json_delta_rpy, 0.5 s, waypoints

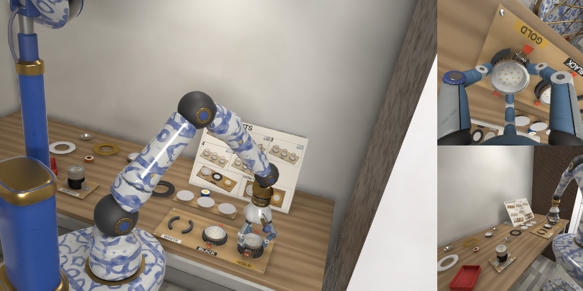R 473 -169 48, 0 0 -100, -39 92 0, 66, tips 0 -42 146, 34 20 146, -37 21 146. Base. Camera -436 -691 899, 70 55 -45, 66 -74 13

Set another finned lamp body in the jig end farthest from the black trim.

{"arm": {"position": {"x": -4.0, "y": -1.8, "z": -16.0}, "grip": 0.36, "thumb": {"thumb_x": 0.0, "thumb_y": 14.6, "thumb_z": -3.6}, "index": {"index_x": -17.5, "index_y": -9.7, "index_z": -5.5}, "middle": {"middle_x": 19.5, "middle_y": -12.7, "middle_z": -6.0}}}
